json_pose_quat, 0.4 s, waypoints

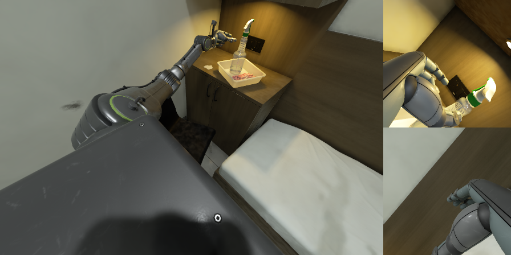R 669 -517 921, 65 76 -1, 75 -65 13, 114, tips 18 -13 147, 25 124 148, 5 125 149, -15 125 145, -33 123 122. L 919 609 1063, 84 -51 -17, -52 -86 0, 40, tips 18 -16 148, 18 -95 149, 7 -52 88, -12 -48 79, -25 -46 71. Camera 104 57 1361, 40 46 -79, 76 -66 0
{"right": {"position": [0.669, -0.517, 0.921], "rotation": [0.251, -0.626, -0.337, -0.656], "gripper": 0.114, "thumb": [0.018, -0.013, 0.147], "index": [0.025, 0.124, 0.148], "middle": [0.005, 0.125, 0.149], "ring": [-0.015, 0.125, 0.145], "little": [-0.033, 0.123, 0.122]}, "left": {"position": [0.919, 0.609, 1.063], "rotation": [0.172, 0.738, -0.206, 0.620], "gripper": 0.040, "thumb": [0.018, -0.016, 0.148], "index": [0.018, -0.095, 0.149], "middle": [0.007, -0.052, 0.088], "ring": [-0.012, -0.048, 0.079], "little": [-0.025, -0.046, 0.071]}}

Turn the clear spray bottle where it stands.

{"right": {"position": [0.670, -0.518, 0.921], "rotation": [0.251, -0.626, -0.338, -0.657]}, "left": {"position": [0.971, 0.578, 1.038], "rotation": [0.160, 0.741, -0.190, 0.624], "gripper": 0.034, "thumb": [0.018, -0.020, 0.148], "index": [0.018, -0.089, 0.149], "middle": [0.007, -0.052, 0.089], "ring": [-0.012, -0.048, 0.080]}}
